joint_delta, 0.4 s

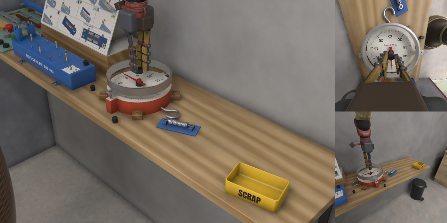R joints 8 32 25 78 0 44 93, 679 -88 119, -1 0 -100, -98 18 1, 20. Torso joints 313. Camera -236 -845 723, 68 48 -55, 58 -82 0

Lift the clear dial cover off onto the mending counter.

R557503489486499523506480
